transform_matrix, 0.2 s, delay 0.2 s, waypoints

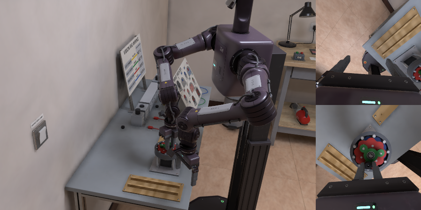R 353 72 136, 0 0 -100, -87 -50 0, 22. L 328 322 170, -1 -1 -100, 36 -93 0, 109. Base. Camera 608 1370 1069, -13 -87 -47, -99 13 3
right matrix: 0.501 -0.865 0.000 0.353 -0.865 -0.501 0.001 0.072 -0.001 0.000 -1.000 0.136; gripper: 0.022
left matrix: 0.934 0.358 -0.007 0.328 0.358 -0.934 -0.007 0.322 -0.009 0.004 -1.000 0.170; gripper: 0.109
base: 0.000 0.000 0.000

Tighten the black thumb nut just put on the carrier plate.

right matrix: 0.162 -0.987 0.000 0.352 -0.987 -0.162 -0.001 0.071 0.001 0.000 -1.000 0.135; gripper: 0.000
left matrix: 0.933 0.360 -0.005 0.328 0.360 -0.933 -0.004 0.322 -0.006 0.002 -1.000 0.170
